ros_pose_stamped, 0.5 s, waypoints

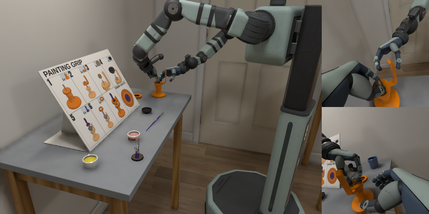R 526 141 875, -25 87 -42, 96 27 -1, 48, tips 13 9 105, 18 70 106, 3 70 105, -10 70 102. L 525 210 889, -32 -39 -86, -76 65 0, 6, tips 14 -27 104, 13 -53 105, 5 -37 54, -9 -36 49. Base. Camera -244 1151 1258, 57 -72 -40, -78 -62 0
right_pose: {position: {x: 0.5259, y: 0.1409, z: 0.8753}, orientation: {x: -0.511, y: -0.672, z: -0.320, w: 0.430}}
right_gripper: {position: 0.0478}
right_thumb: {thumb_x: 0.0125, thumb_y: 0.0093, thumb_z: 0.1046}
right_index: {index_x: 0.0176, index_y: 0.0697, index_z: 0.1055}
right_middle: {middle_x: 0.0034, middle_y: 0.0697, middle_z: 0.1053}
right_ring: {ring_x: -0.0104, ring_y: 0.0701, ring_z: 0.1022}
left_pose: {position: {x: 0.5247, y: 0.2096, z: 0.8889}, orientation: {x: 0.405, y: -0.876, z: 0.112, w: 0.237}}
left_gripper: {position: 0.0059}
left_thumb: {thumb_x: 0.0136, thumb_y: -0.0265, thumb_z: 0.1042}
left_index: {index_x: 0.0128, index_y: -0.0531, index_z: 0.1048}
left_middle: {middle_x: 0.0053, middle_y: -0.0370, middle_z: 0.0545}
left_ring: {ring_x: -0.0086, ring_y: -0.0360, ring_z: 0.0485}
base: {forward: 0.0000, left: 0.0000, turn_left: 0.000}

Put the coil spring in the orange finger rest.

right_pose: {position: {x: 0.5262, y: 0.1410, z: 0.8753}, orientation: {x: -0.511, y: -0.672, z: -0.320, w: 0.430}}
right_gripper: {position: 0.0481}
right_thumb: {thumb_x: 0.0127, thumb_y: 0.0094, thumb_z: 0.1046}
right_index: {index_x: 0.0176, index_y: 0.0701, index_z: 0.1055}
right_middle: {middle_x: 0.0034, middle_y: 0.0695, middle_z: 0.1053}
right_ring: {ring_x: -0.0104, ring_y: 0.0705, ring_z: 0.1022}
left_pose: {position: {x: 0.5227, y: 0.2078, z: 0.8872}, orientation: {x: 0.405, y: -0.876, z: 0.112, w: 0.237}}
left_gripper: {position: 0.0000}
left_thumb: {thumb_x: 0.0117, thumb_y: -0.0326, thumb_z: 0.1022}
left_index: {index_x: 0.0140, index_y: -0.0471, index_z: 0.1034}
left_middle: {middle_x: 0.0053, middle_y: -0.0378, middle_z: 0.0537}
left_ring: {ring_x: -0.0086, ring_y: -0.0360, ring_z: 0.0484}
base: {forward: -0.0001, left: 0.0001, turn_left: 0.000}
